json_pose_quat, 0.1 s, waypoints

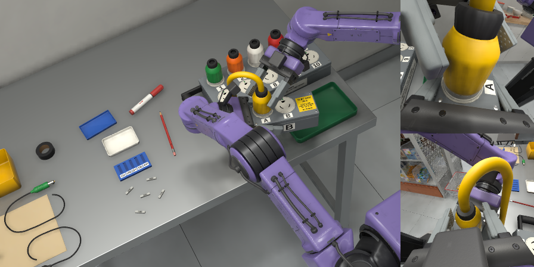R 565 114 236, -25 86 -45, 96 29 3, 58. L 549 96 154, -34 -85 -39, -93 37 0, 79. Camera -245 575 1381, 57 -20 -80, -51 -84 -16
{"right": {"position": [0.565, 0.114, 0.236], "rotation": [0.413, -0.502, -0.690, -0.319], "gripper": 0.058}, "left": {"position": [0.549, 0.096, 0.154], "rotation": [0.457, 0.469, -0.690, 0.307], "gripper": 0.079}}

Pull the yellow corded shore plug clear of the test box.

{"right": {"position": [0.564, 0.112, 0.232], "rotation": [0.409, -0.509, -0.684, -0.324]}, "left": {"position": [0.549, 0.096, 0.155], "rotation": [0.456, 0.470, -0.688, 0.311], "gripper": 0.070}}
